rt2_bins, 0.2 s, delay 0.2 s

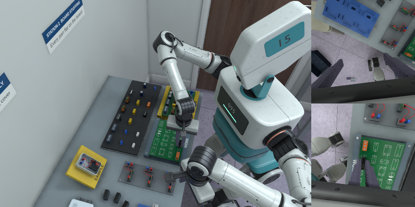R 337 -41 44, 0 0 -100, 82 -57 1, 12. L 436 251 190, 0 0 -100, 0 -100 0, 128. Base. Camera 659 508 1040, -23 -62 -75, -94 34 0

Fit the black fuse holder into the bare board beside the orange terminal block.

0 128 128 128 128 128 128 237 128 128 128 128 128 128 0 128 128 128
